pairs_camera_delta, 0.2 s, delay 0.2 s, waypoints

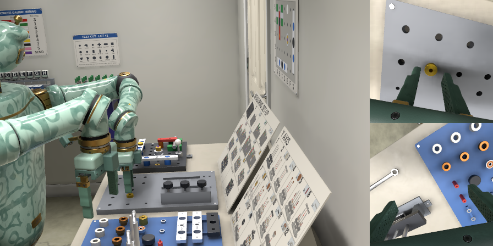R -185 172 1031, 5 96 27, 30 -28 91, 110. L -172 195 1434, 6 96 27, 2 -27 96, 34. Base. Camera 599, -6 -96 -27

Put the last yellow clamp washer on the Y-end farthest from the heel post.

R: position x=+0 y=+0 z=+0 | L: position x=+1 y=+14 z=+3 rotation rx=+0.1 ry=+0.3 rz=+0.3 | base forward=+0 left=+0 turn_left=+0.0
